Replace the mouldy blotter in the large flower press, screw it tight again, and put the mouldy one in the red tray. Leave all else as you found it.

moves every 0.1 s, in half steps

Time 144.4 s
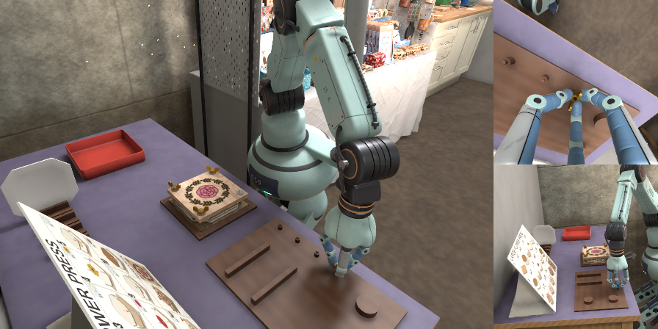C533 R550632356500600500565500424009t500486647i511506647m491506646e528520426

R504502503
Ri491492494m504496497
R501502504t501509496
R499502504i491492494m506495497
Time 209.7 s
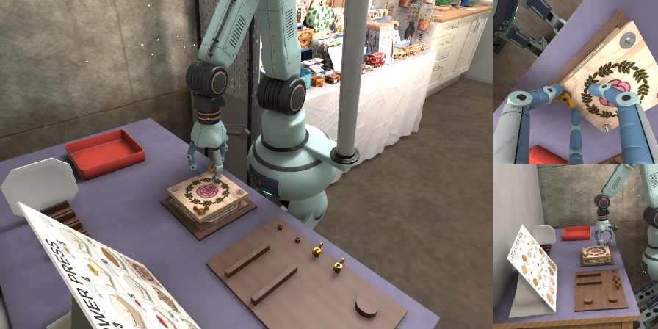C533 R477623429500600500446499416047t500468646i526515647m472516647e516498477

R478500517502476498500t500505500i497498500m504498500
R475500505502484500500t500502499i497498499m503498499
R480500495t500505499i494496498m507496498
R509500505t500501500i498499500m501499500
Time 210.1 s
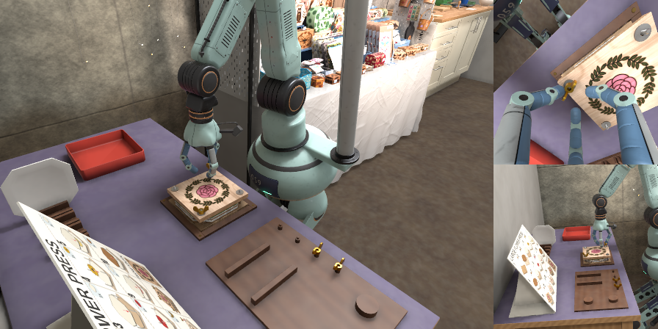C533 R473623430500600500454500411035t500473645i521512645m478512645e514499476

R536498519t500504500i496497499m504498499
R532496516t500499501i501501501m499501501
R511498506i503502501m498501501
hold
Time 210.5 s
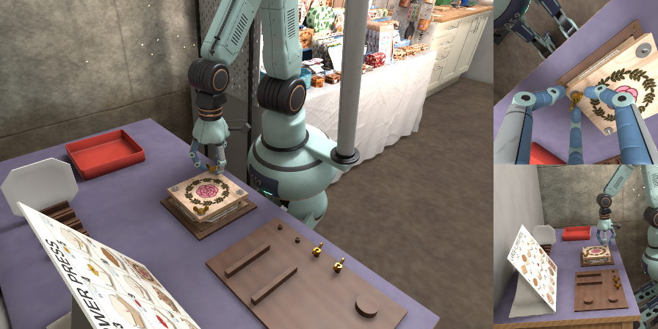C533 R478623432500600500454500411035t500473646i521512646m478513646e518498480

R500502500m498501501
hold
hold
hold
R498502498500496500500t500501500i498499500m502499500
